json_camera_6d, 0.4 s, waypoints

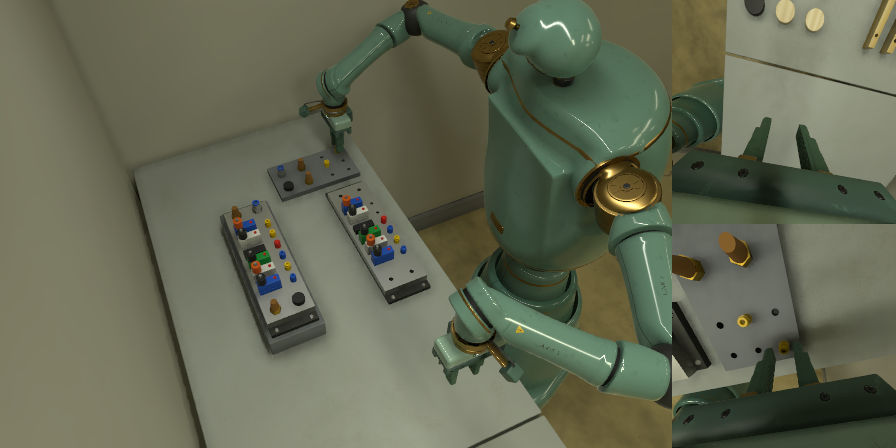R 4 -230 1627, 5 66 75, -39 -68 62, 26. L 224 262 1001, 5 66 75, -92 33 -22, 36. Camera 1920, -5 -66 -75
{"right": {"position": [0.004, -0.230, 1.627], "rotation": [-0.921, 0.322, -0.218, -0.385, -0.680, 0.624], "gripper": 0.026}, "left": {"position": [0.224, 0.262, 1.001], "rotation": [0.389, 0.679, -0.622, -0.919, 0.326, -0.219], "gripper": 0.036}}

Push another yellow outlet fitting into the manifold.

{"right": {"position": [0.004, -0.223, 1.637], "rotation": [-0.919, 0.327, -0.221, -0.391, -0.678, 0.622], "gripper": 0.026}, "left": {"position": [0.224, 0.262, 1.002], "rotation": [0.401, 0.677, -0.618, -0.915, 0.336, -0.225], "gripper": 0.036}}
